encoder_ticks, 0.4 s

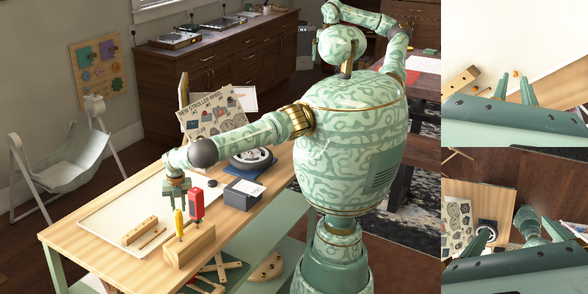R joints 141 54 -108 100 -110 133 -135, 408 -300 449, 0 0 -100, -74 -67 0, 110. L joints 54 88 -79 99 103 -71 5, 332 529 49, 0 0 -100, -45 -89 0, 26. Torso joints 387. Base. Camera -917 1149 1050, 74 -48 -47, -56 -83 -3
3651,2667,822,3191,802,3563,510,110,2658,3048,1145,3169,3218,1242,2109,26,387,0,0,2048

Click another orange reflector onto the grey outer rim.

3651,2667,822,3191,801,3563,510,110,2655,3045,1143,3168,3212,1248,2111,26,387,0,0,2048
